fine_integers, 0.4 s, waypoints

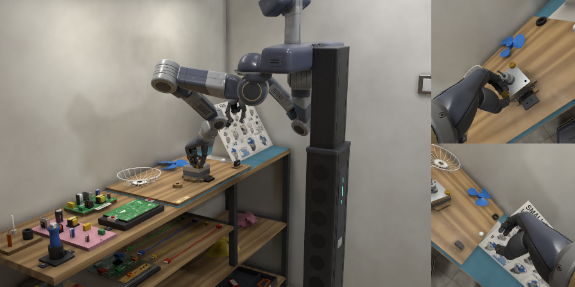R 406 -236 1042, 0 0 -100, 98 21 0, 29, tips 15 25 124, 24 69 125, 6 69 125, -10 41 66, -21 39 59. L 404 82 909, 0 0 -100, -99 13 0, 11, tips 16 -34 124, 24 -61 125, 6 -61 124, -10 -42 56, -22 -42 51. Base. Camera -680 1646 1476, 52 -82 -24, -84 -53 -2
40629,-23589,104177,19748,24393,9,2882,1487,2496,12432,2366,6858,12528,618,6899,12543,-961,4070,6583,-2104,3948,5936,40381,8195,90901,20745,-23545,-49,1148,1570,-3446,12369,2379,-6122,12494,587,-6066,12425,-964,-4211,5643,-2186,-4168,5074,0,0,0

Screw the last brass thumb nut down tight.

40641,-23596,104169,19751,24398,19,2888,1500,2517,12443,2364,6812,12596,616,6944,12540,-963,4075,6539,-2168,3948,5952,40573,8068,90935,25730,-17949,-60,1572,1568,-3290,12369,2382,-6272,12487,651,-6227,12429,-975,-4189,5657,-2168,-4163,5127,-5,-2,0
